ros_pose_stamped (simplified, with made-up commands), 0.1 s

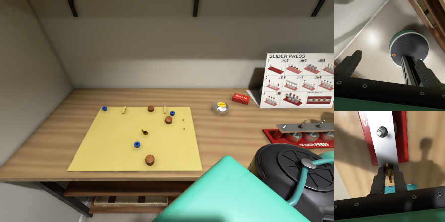R -43 -928 104, 0 0 -100, 83 -56 0, 17. L 349 351 329, 0 1 -100, 0 -100 -1, 110. Base. Head -37 42. Camera 117 -52 529, 60 -45 -66, -61 -80 0
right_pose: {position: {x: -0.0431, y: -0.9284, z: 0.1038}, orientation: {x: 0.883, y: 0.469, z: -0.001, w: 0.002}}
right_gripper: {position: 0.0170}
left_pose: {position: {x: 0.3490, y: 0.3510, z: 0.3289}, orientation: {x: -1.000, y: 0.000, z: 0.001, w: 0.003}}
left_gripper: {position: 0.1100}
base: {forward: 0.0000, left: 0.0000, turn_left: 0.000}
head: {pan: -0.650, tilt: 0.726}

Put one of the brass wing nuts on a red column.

right_pose: {position: {x: -0.0428, y: -0.9291, z: 0.1038}, orientation: {x: 0.969, y: 0.246, z: 0.000, w: 0.005}}
right_gripper: {position: 0.0079}
left_pose: {position: {x: 0.3491, y: 0.3507, z: 0.3289}, orientation: {x: -1.000, y: 0.000, z: 0.001, w: 0.002}}
base: {forward: 0.0002, left: 0.0001, turn_left: 0.000}
head: {pan: -0.647, tilt: 0.726}
